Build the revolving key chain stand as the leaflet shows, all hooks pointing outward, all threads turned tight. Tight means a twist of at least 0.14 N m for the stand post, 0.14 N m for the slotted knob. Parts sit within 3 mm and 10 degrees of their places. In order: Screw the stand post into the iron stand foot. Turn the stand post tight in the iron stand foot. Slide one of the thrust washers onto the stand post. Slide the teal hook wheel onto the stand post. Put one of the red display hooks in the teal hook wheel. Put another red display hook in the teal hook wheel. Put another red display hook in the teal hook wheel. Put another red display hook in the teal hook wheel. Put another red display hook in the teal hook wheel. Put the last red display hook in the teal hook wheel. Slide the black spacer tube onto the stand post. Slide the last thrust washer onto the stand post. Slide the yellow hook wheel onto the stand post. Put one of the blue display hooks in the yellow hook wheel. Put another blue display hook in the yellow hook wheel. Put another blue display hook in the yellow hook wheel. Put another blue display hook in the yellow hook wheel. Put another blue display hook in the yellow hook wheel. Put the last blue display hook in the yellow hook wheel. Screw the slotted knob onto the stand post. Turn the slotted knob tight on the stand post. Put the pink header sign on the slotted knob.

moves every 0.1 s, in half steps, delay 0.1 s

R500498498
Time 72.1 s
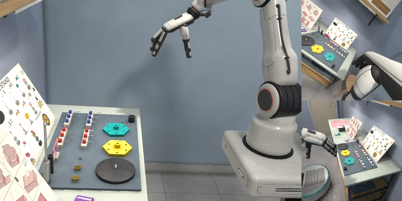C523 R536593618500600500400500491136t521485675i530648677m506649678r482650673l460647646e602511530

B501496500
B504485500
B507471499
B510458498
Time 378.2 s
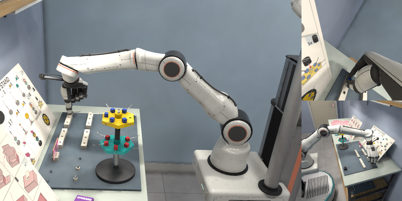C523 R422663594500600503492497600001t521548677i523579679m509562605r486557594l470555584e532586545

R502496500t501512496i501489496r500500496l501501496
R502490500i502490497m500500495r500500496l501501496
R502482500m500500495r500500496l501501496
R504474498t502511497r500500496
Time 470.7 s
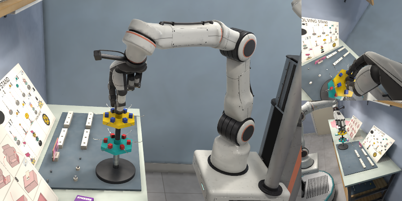C523 R485606492499600502470498595023t521544676i534587678m509591678r485561580l469560572e583555523

R504496504498442500500t500494500i500507500m500506500r500499502l500499502
R504496504498432502500t500494500i500510500m500506500r500498506l500500504
R504496504498426502500i499508500m500503500r500498505l500498505
R504494502498426502500i499503500r500498509l501497508
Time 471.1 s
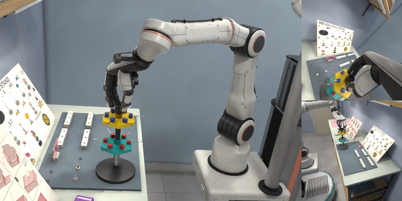C523 R486606492500600502440499580031t521540676i534591678m509595678r485560581l468559573e594552531

R504494502496426504500m500499500
R504496504496428504500i500499500r500499507l501500504
R504496504496428502500r500500503l501500502
R502496504498428502500r500500502l501500502
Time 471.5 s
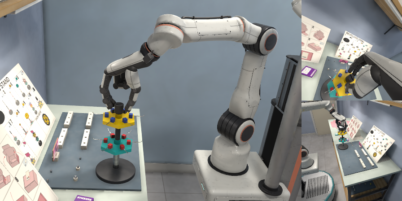C523 R486606492500600500405500530038t521537676i533597678m509597678r486557591l469556582e607552541

R502496504498434504500r500500501
R502498504496440504500
R502496506496444502500l501499501
R500496506498444502500
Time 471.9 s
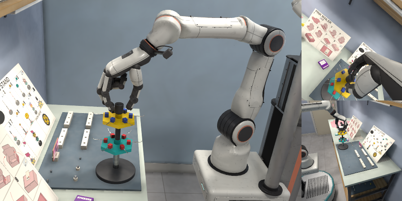C523 R487606492500600500402500480038t521537676i534596678m509596678r486557594l469556584e614553542

R500498504498446502500
R500498504498444500500
R500496504496442500500
R498498504496438500500
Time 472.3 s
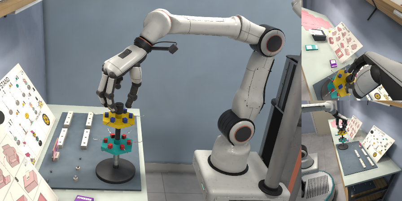C523 R487606493500600499419499442038t521537676i534596678m509596678r486557594l470555584e611552539

R498498504498434500500
R500500504498436500500
R500500504498442498500
R500498504498454498500
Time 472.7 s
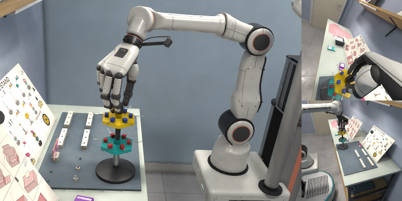C523 R487606493500600498455498411038t521537676i534596678m509596678r486557594l470555584e600552536

R498498504500466498500
R500498502500478498500
R502500502500490498500
hold
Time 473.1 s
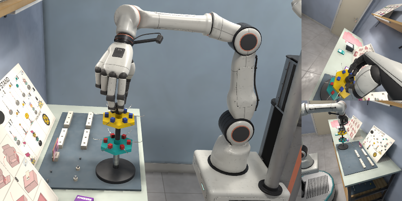C523 R486606493500600498480498402038t521537676i534596678m509596678r486557594l470555584e590552536

hold
hold
Rt500504500i500495500m500495500
R502498500
Ri500495500m500495500
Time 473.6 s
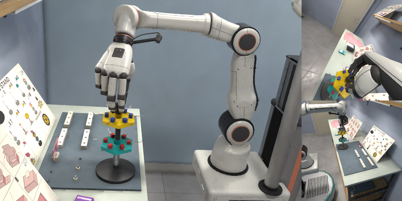C523 R487606493501600498481498402036t521538676i534596678m509596678r486557594l470555584e590552536

Rt500503500i500495500m500495500
Rt500503500i500495500m500495500
Ri500494500m500501500
Rt500503501i500494500
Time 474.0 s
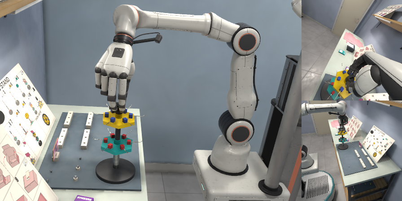C523 R487606493501600498481498402026t521542676i534588678m509590678r486557594l470555584e590552536

Rt500503501i500494500
Rt500501500i500500499
Rt501506498i499495498m500495499r500500499l500500499
Rt501514495i498492497m500492497r500500496l500501497
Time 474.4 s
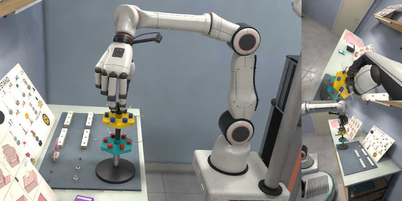C523 R487605493501600498481498402023t521544677i534585679m509592678r486557594l470555584e590552536

Rt501517495i498489497m500491497l501501496
Rt501513496i498492497m500493497r500500496l501501496
Rm500494498r500500496l501501496
Rr500500496
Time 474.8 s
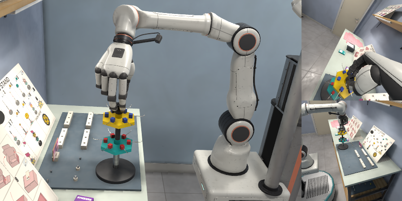C523 R487606493501600498481498402020t521546676i534584678m509590678r486557590l470556581e590552536

Ri499492498r500501496l501501497
Rr500501496l500501497
hold
R502498502500504500500r500501496l500501497
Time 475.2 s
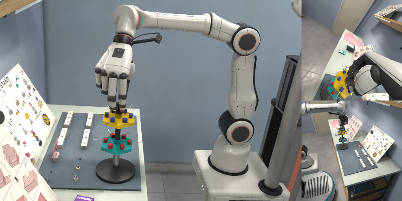C523 R487606493501600498481498402020t521546676i534584678m509590678r486558585l470558576e590552536

R502498500500514500500
R502498500500526500500
R502498500500540500500r499502498l500501498
R502498500500552500500t502514496m499493497
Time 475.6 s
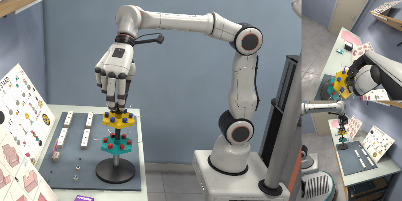C523 R487606493501600498471498404020t521546676i534584678m509590678r486558581l469559573e593552536

R502498500502560502500t502516495i498491497m499492497
R502498500502564502500t503519494i498490496m499491496r500502499
R502498500500564502500
R502498502500562502500m500491497
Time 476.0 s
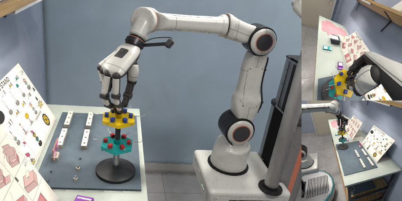C523 R487606493501600498434499425019t521546676i534584678m508590677r486560580l469560572e606552537

R502498502502558502500i498490497
R500500500502558502500
R500500500502558502500
R500500502502558502500
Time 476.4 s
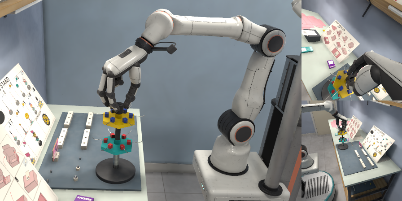C523 R487606492500600497408499461019t521546676i534584678m509590677r486561579l469560572e614553540

R500500502504558500500
R500500500504562500500
R500502500502570498500
R498502500502574498500
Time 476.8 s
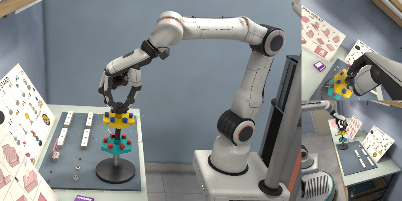C523 R486606492498600498400498499019t522546676i534584678m509590677r486561579l469560572e613553543

R498500500502574498500
R498500500502570498500
R498502502502564498500
R498502502502556498500
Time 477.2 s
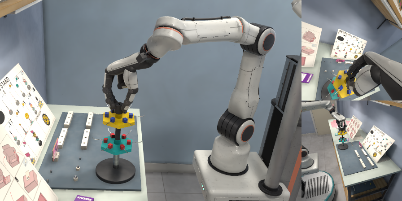C523 R486606491497600499417498556019t519546676i534583678m509590678r486561579l469560572e602552537

R498502502502548496500
R500502504500542496500t508518495m499489496
R500502504500536496500
R500502504500528498500
